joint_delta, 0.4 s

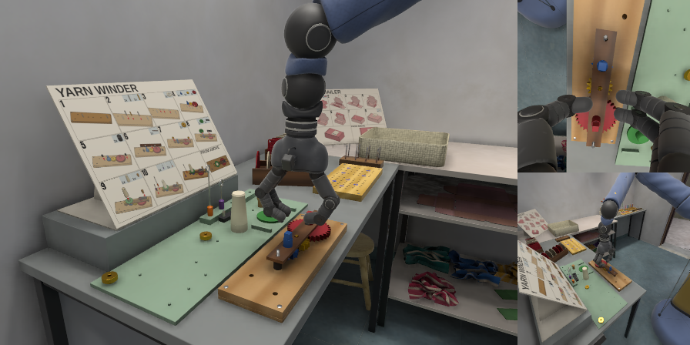R joints -5 120 -15 122 -56 15 126, 504 -636 75, 2 0 -100, 100 -5 2, 33, tips 0 -29 159, 15 27 160, -15 27 160. Torso joints 569. Base. Camera 320 -14 373, 38 -88 -29, -92 -39 0

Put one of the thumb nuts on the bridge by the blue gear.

R381546626482526531409487t500505500i500494500m500494500 B500500500
